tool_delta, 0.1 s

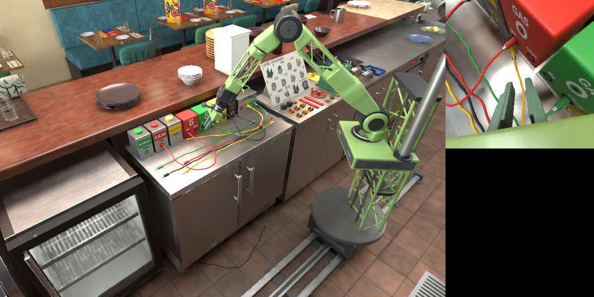R -109 981 1451, -51 85 -8, -25 -5 97, 21. Base. Camera 1913, -1 61 79, 100 1 0

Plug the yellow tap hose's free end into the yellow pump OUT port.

R505500505499501497501 B500500500
